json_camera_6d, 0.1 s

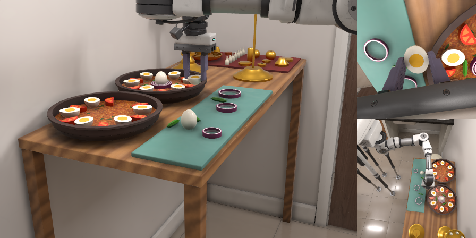R 49 -127 1240, 2 94 34, -90 -13 42, 40. Base. Camera 411, -2 -94 -35
{"arm": {"position": [0.049, -0.127, 1.240], "rotation": [-0.437, 0.317, -0.842, -0.899, -0.135, 0.416], "gripper": 0.040}, "base": [0.000, 0.000, 0.000]}

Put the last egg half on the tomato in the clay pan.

{"arm": {"position": [-0.006, -0.121, 1.227], "rotation": [-0.437, 0.316, -0.842, -0.899, -0.138, 0.415], "gripper": 0.038}, "base": [0.000, 0.000, 0.000]}
